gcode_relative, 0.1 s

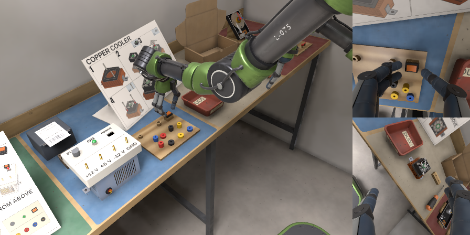R 491 -80 172, 57 14 -81, 80 -30 51, 126, tips 0 -75 146, 12 74 147, -12 74 147. L 641 253 56, -1 5 -100, 18 -98 -5, 36, tips 0 28 146, 12 -26 147, -12 -26 147. Base. Camera -107 679 703, 66 -41 -63, -57 -82 -7

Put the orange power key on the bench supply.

T2 G91 G1 X-0.1 Y-0.1 Z-3.9 A0.0 B0.0 C0.0 S36.5
